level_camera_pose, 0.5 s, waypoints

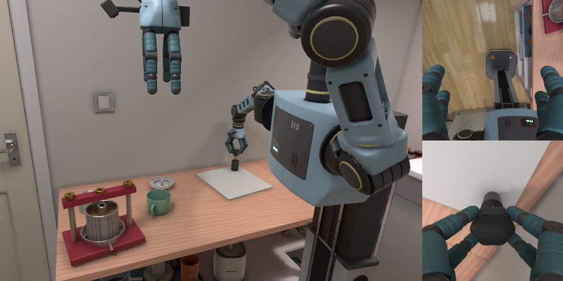R 160 571 1522, 0 100 0, -83 0 56, 31, tips 20 -23 130, 19 24 131, -19 24 131, -19 -24 131. L -86 76 542, 0 100 0, -24 0 97, 112, tips 19 66 131, 19 -66 131, -19 -66 131, -19 66 131. Base. Camera 1490, 2 32 95, 100 -5 0
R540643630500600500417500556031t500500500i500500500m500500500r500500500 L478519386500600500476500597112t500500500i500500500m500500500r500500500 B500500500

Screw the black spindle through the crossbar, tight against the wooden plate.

R539619628499600500411499546016t499521492i500465483m500464483r500535484 L479519386500600500476500597112
